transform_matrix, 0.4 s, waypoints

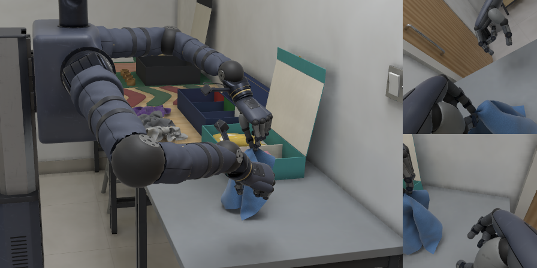R 459 -215 948, 4 60 -80, 100 0 5, 24, tips 15 20 124, 15 74 125, 6 43 74, -10 40 66, -21 39 60. L 528 -32 995, 11 -6 -99, -31 95 -9, 0, tips 16 -40 123, 16 -55 123, 7 -45 63, -10 -42 56, -22 -42 51. Base. Camera -38 -1567 1556, 25 92 -31, 97 -25 2
right matrix: -0.029 0.999 0.037 0.459 0.798 0.001 0.602 -0.215 0.601 0.047 -0.798 0.948; gripper: 0.024; thumb: 0.015 0.020 0.124; index: 0.015 0.074 0.125; middle: 0.006 0.043 0.074; ring: -0.010 0.040 0.066; little: -0.021 0.039 0.060
left matrix: -0.946 -0.305 0.109 0.528 -0.313 0.948 -0.057 -0.032 -0.086 -0.088 -0.992 0.995; gripper: 0.000; thumb: 0.016 -0.040 0.123; index: 0.016 -0.055 0.123; middle: 0.007 -0.045 0.063; ring: -0.010 -0.042 0.056; little: -0.022 -0.042 0.051
base: 0.000 0.000 0.000

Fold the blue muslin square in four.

right matrix: -0.022 0.999 0.025 0.457 0.837 0.004 0.547 -0.215 0.547 0.033 -0.837 0.940; thumb: 0.015 0.019 0.124; ring: -0.010 0.040 0.065; little: -0.021 0.039 0.059
left matrix: -0.939 -0.309 0.154 0.565 -0.316 0.949 -0.020 -0.033 -0.140 -0.067 -0.988 0.977; thumb: 0.016 -0.048 0.120; index: 0.018 -0.047 0.120; ring: -0.011 -0.042 0.056; little: -0.021 -0.041 0.052
